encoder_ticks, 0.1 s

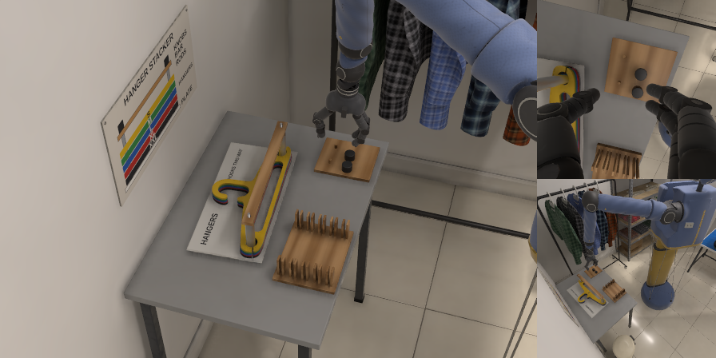R joints -1 108 -107 99 17 2 -42, -73 -932 911, -2 -12 -99, -64 76 -8, 77, tips 0 -56 177, 15 42 178, -15 45 178. Torso joints 926. Base. Camera 1211 302 2504, -45 -55 -71, -75 66 -3
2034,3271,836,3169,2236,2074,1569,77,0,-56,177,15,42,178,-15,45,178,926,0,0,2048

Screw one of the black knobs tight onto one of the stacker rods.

2029,3226,792,3108,2295,2152,1575,62,0,-46,177,15,37,178,-15,36,178,926,0,0,2048
